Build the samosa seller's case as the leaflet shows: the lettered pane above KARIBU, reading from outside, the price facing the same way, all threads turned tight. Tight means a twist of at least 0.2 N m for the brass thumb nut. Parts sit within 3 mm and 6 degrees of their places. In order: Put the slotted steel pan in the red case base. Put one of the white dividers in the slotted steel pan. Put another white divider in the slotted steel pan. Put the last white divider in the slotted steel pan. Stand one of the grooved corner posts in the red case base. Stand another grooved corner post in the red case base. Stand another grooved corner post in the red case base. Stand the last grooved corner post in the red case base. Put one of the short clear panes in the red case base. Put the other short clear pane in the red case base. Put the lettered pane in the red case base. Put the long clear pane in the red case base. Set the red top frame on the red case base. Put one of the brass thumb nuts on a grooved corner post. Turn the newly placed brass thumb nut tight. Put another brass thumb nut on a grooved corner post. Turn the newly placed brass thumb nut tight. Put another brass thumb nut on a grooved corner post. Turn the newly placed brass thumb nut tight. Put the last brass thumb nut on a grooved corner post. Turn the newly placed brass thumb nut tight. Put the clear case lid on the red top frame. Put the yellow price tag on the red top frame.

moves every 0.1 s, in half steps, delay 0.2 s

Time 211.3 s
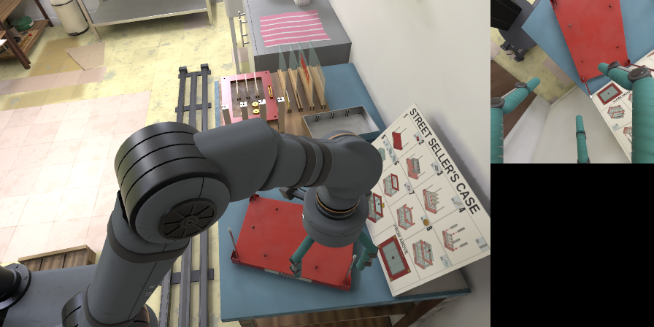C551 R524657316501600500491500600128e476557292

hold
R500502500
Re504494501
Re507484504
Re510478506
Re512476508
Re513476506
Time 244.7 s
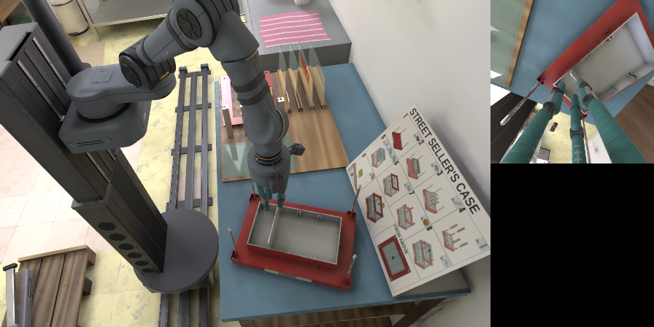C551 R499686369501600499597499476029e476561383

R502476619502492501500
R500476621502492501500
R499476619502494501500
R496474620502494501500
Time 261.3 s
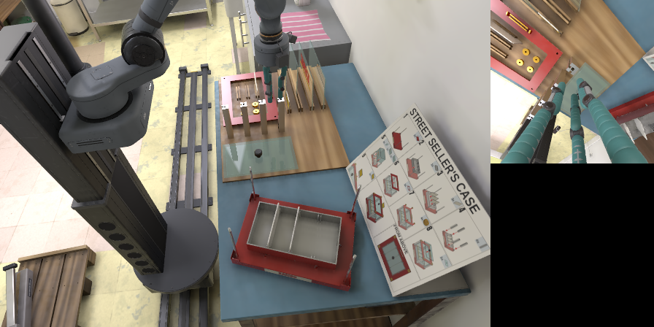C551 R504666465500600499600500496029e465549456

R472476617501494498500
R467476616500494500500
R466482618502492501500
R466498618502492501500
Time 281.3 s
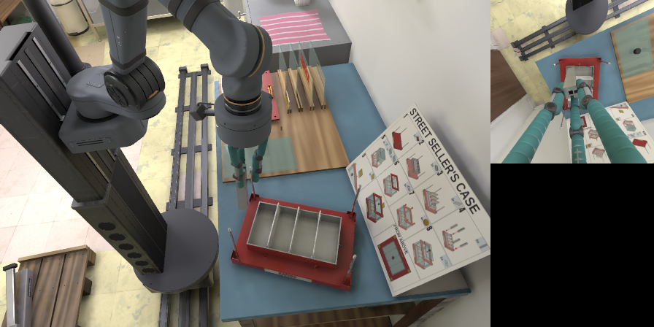C551 R484635349493600496461500592025e446536383

R485518477497510500500
R495516490
R498506499
hold
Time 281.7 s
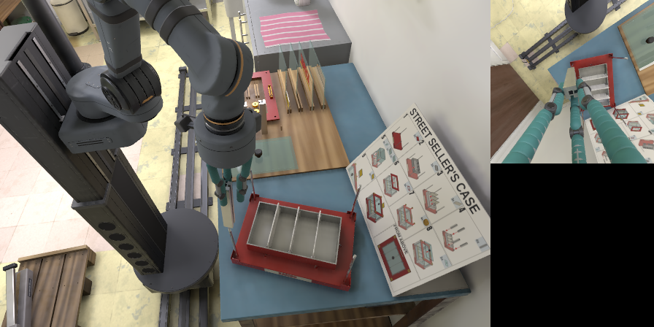C551 R478635339492600496475502597025e444537378

hold
hold
hold
hold
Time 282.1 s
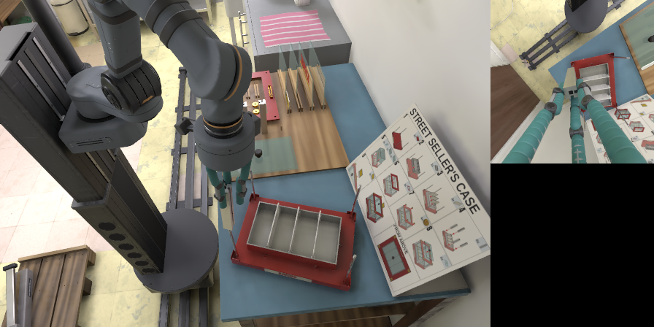C551 R477636339492600495476502597025e444537378

hold
R497506497
R497512495500502503500
R497512495
R500510497500500500500
R501510498
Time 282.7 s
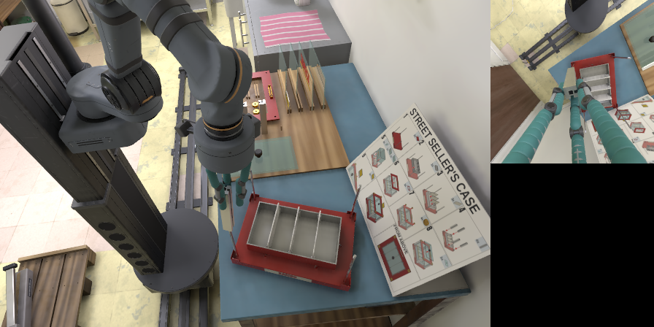C551 R477637339491600496476502597025e445537377

R501508498
hold
hold
R500500500
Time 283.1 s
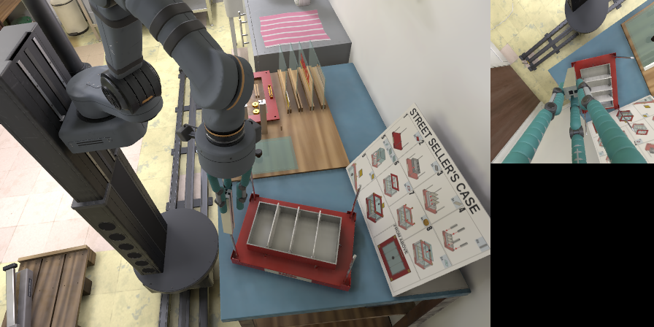C551 R477640338491600496476502597025e446538376

hold
hold
R502502501
R502506504
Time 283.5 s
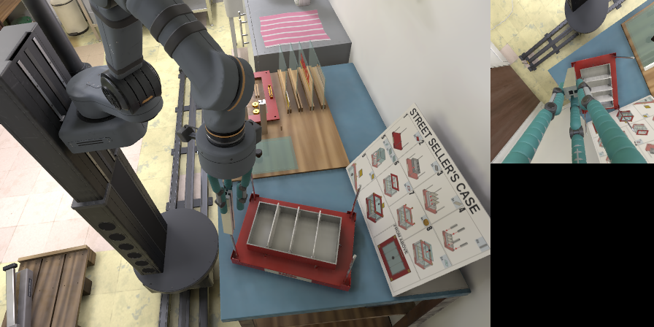C551 R477640338491600496476502597025e446538376

R502510504
R502510501
R500508500501500498500
R498506499504500495500
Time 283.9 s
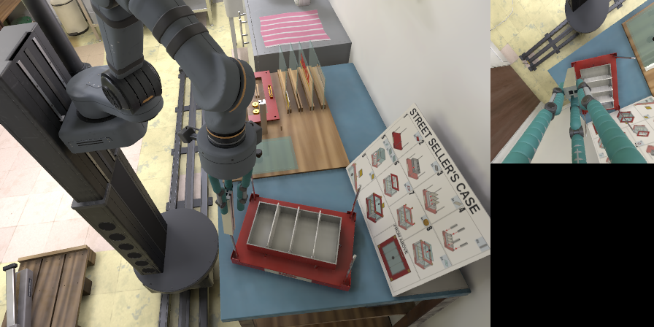C551 R477642338491599495476503597025e447538376

R493506496505500491500
R487508494506500490500
R487510494506500490500
R490516494504500493500
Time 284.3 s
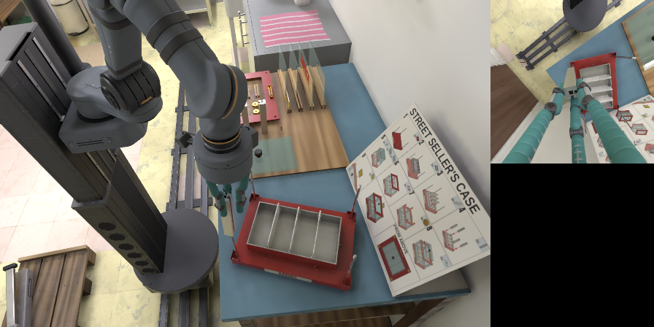C551 R476643338496600498476501597025e444537374

R495532496
R498548499
R502564501500500500500
R502572501
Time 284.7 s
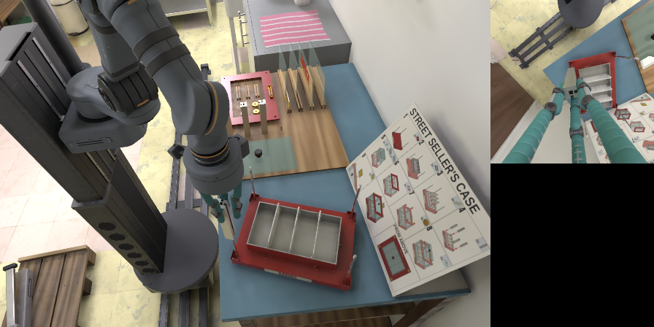C551 R475648337499600500476500597025e443538372

R500576500
R498576499
R500570500
R502558501
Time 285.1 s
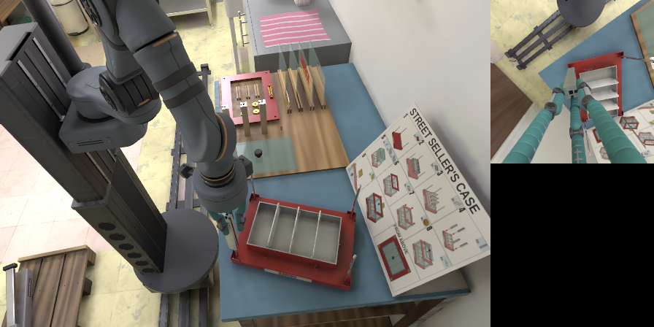C551 R475667337499600500476500597025e452545363

R500544500
R500532500
R500526500
R499524502
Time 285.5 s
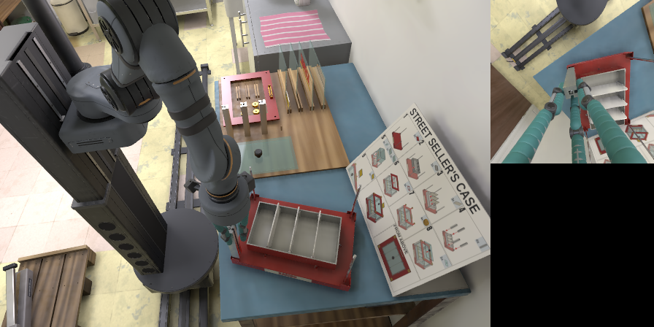C551 R475677337499600500476500597025e457552358

R500514500
R500504500
hold
hold
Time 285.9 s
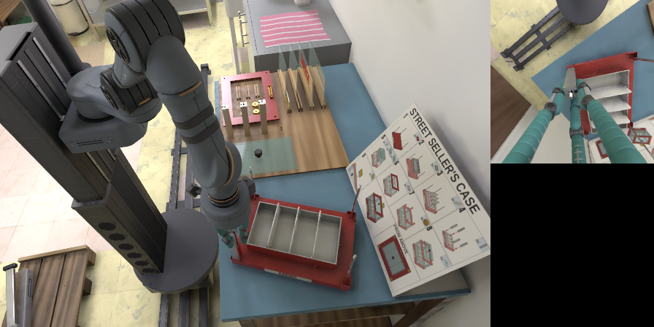C551 R475680337499600500476500597025e458553356

R500504500500500500516
hold
hold
hold
hold
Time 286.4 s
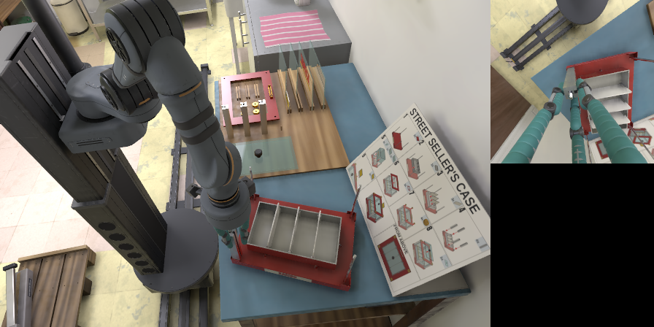C551 R475681337499600500476500597033e458554356

hold
hold
hold
hold
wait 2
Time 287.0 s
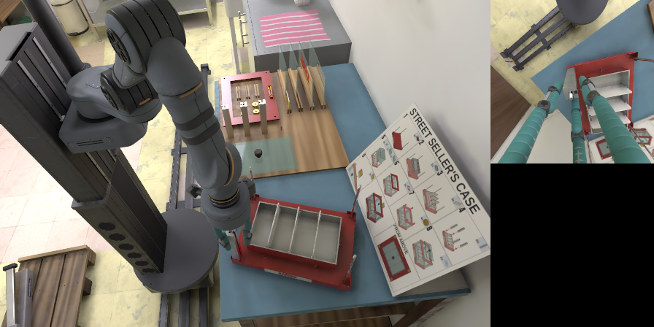C551 R475680337500600500476500597042e458554356

R500474500
R500444500
R500422500
R499418502
R501434508502496501500
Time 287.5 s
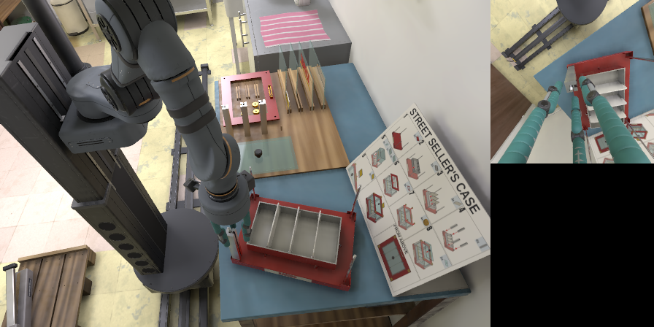C551 R475673337500600500476500597042e455550359

R504456519502492501503
R508478541502482501500
R510492563502472501500
R513500584500464500500
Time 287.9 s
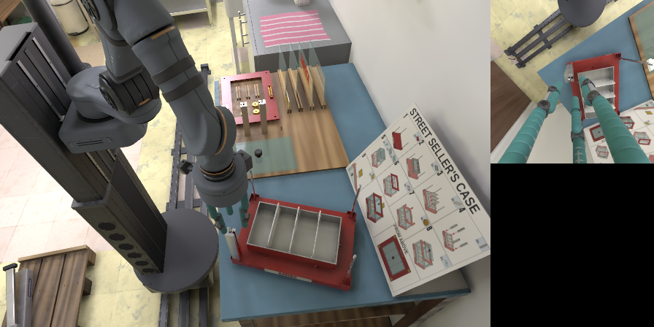C551 R475660339500600500472500596044e449542367

R515500599500458500500
R516498608502454501500
R516498608502454501500e510488572
R516500605501456498500e509490570
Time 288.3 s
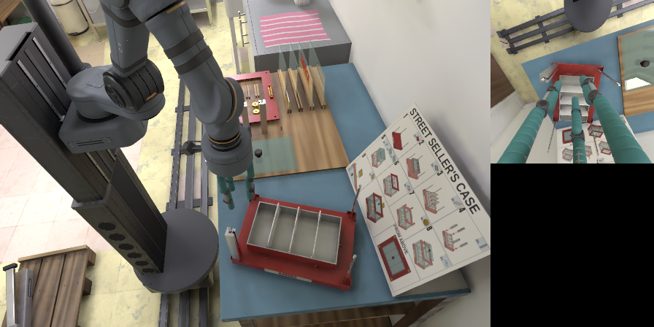C551 R478660358499600500446500584045e450539378

R516500605503456500500
R516500605502454501500
R516500605502454501500
R516498605501454498500
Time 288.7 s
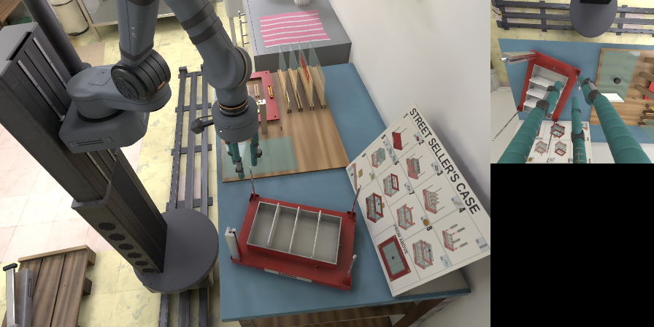C551 R482659381500600500421500561045e452537393

R516498605503454500500
R516498605502456501500
R516500605502456501500
R519500605501454498500
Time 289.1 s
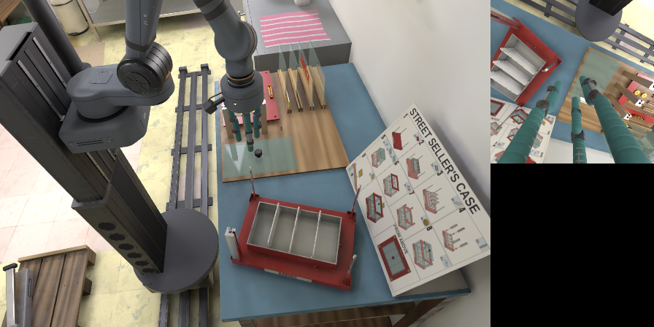C551 R486659404499600500405500531045e454536407

R517500606501454498500
R516500605503454500500
R516500605503456500500
R519500605503456500500
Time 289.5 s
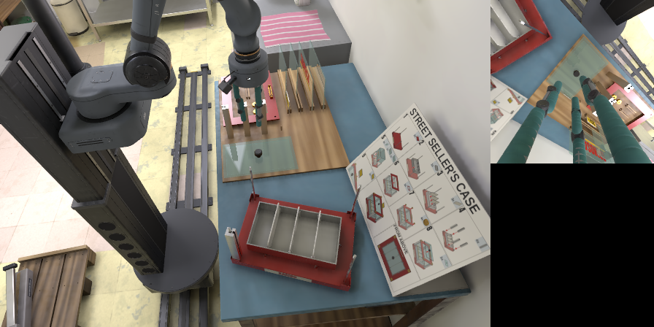C551 R489659427500600499400500497045e456537421

R517500604503454500500
R515500599501456498500
R515502591501462498500
R512518573503470500500
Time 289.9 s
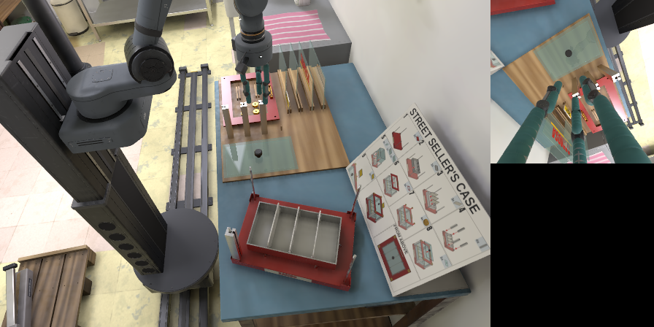C551 R493659450500600500407500463045e459539434

R509534555503476500500
R507544532501486498500
R504544514501494498500
R500526503
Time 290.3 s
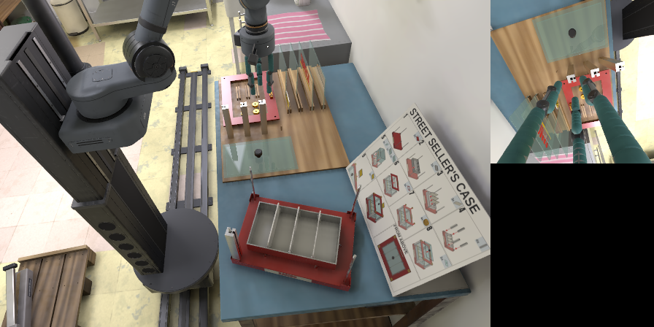C551 R495664464500600500417500444045e463544445

R500508497
hold
R500500500500500500500
hold
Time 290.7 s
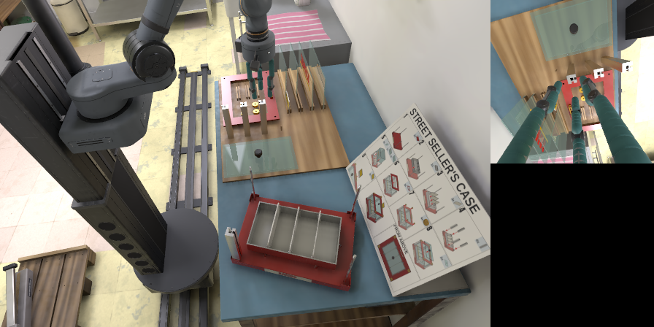C551 R495669465500600500418500443045e466547448

hold
hold
R498518499
R497536500
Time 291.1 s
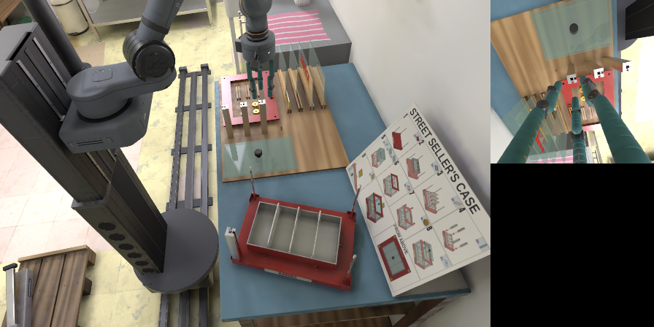C551 R495669465500600500418500443045e466547448

R499542502
R500538503
R500536500
R498534499
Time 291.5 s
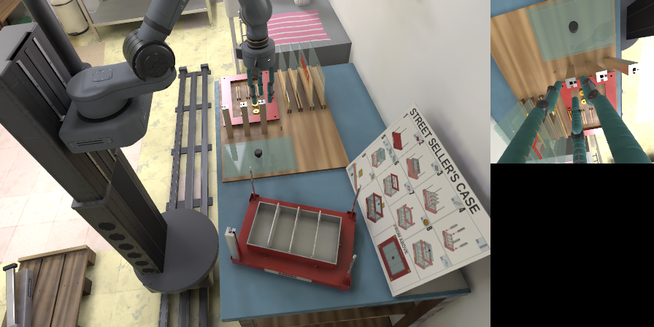C551 R495677466500600500418500443045e471551451

R500532500
R500530500
R500518500
hold
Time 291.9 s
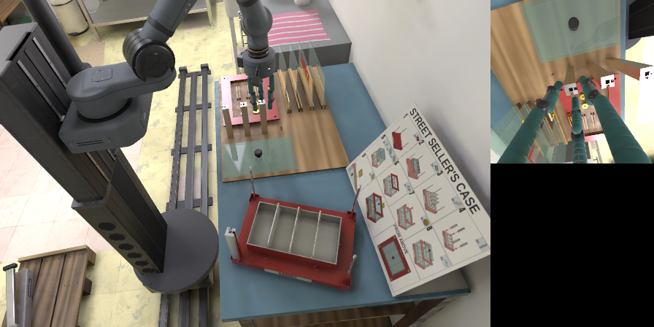C551 R495684466500600500418500443045e475556453

hold
R500500500500500500460
R500500500500500500460
R500500500500500500460
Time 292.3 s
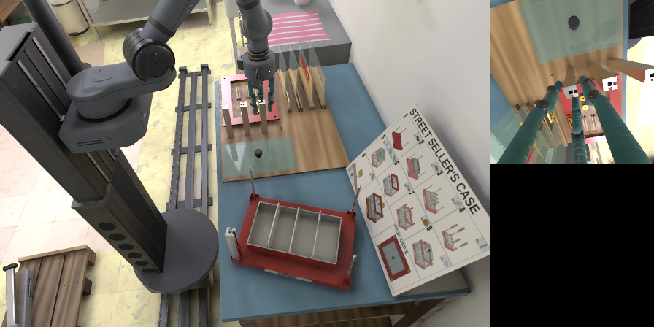C551 R495685465500600500418500443043e475557453

R500500500500500500463
hold
hold
hold
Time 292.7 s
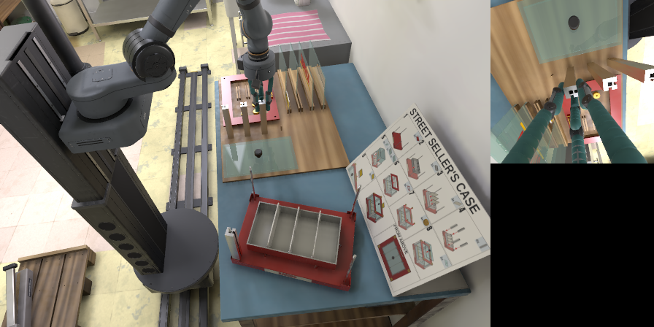C551 R495685465500600500418500443026e475557453

hold
hold
hold
R500476500
R501452498
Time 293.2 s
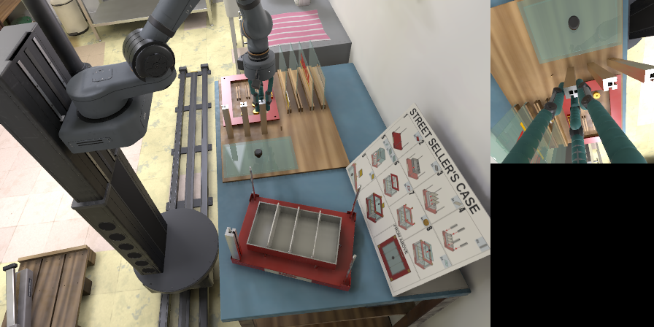C551 R495685465500600500418500443025e475557453

R502444494
R509448486500502500500
R523452470497506500500
R537452453497510500500
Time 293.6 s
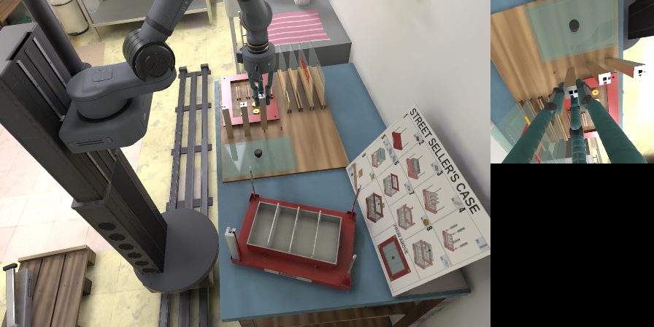C551 R495675465500600500418500443026e470550449

R549448436498512499500
R555440426497514497500
R556436421495516496500
R557436423495516496500
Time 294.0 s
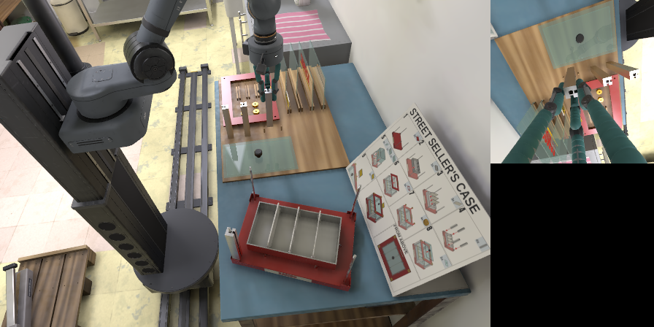C551 R502666456500600499414500449026e468546441

R559438424495514496500
R559438424494514498500
R557436423497516497500
R557436423497516497500
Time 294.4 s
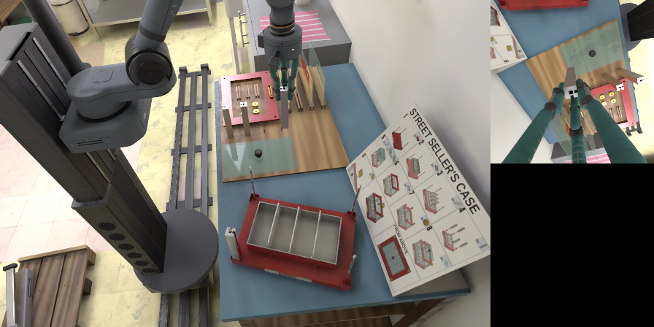C551 R516650437503600496408501460026e468543427

R556438424495514496500
R554444430495514496500
R542456447498512496500
R529468462498508496500
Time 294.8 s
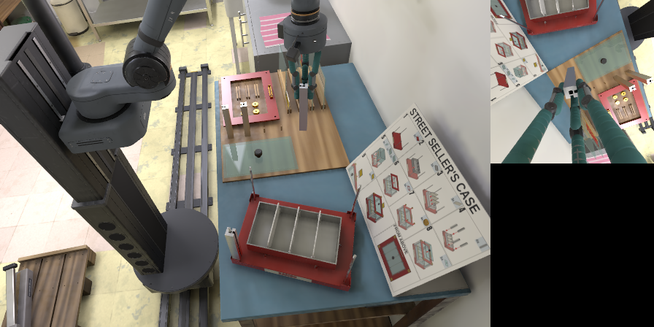C551 R527638422503600493405501469026e470544420

R514484480
hold
R502500501
hold
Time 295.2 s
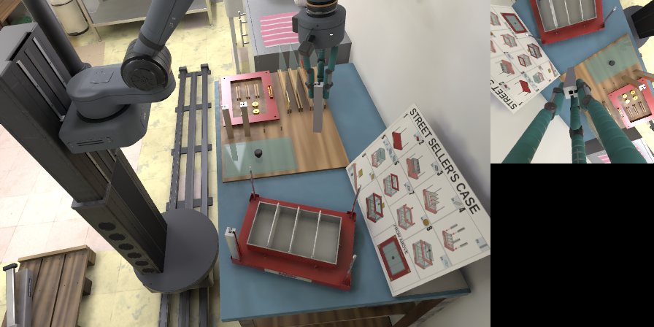C551 R533631413505600492403503475026e472546416

hold
B500495500
B500485500
B500474500
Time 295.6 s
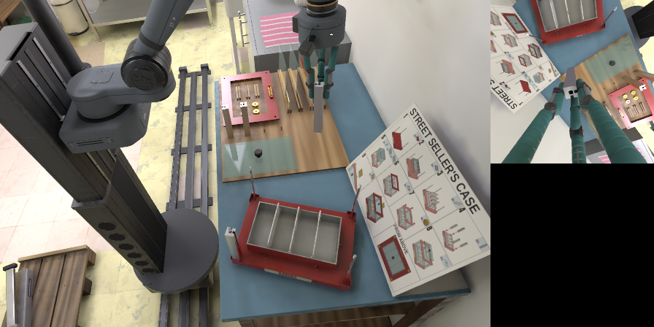C551 R534631413505600492403503475025e472546416

B500464501
B500455501
B500447501
B500441500
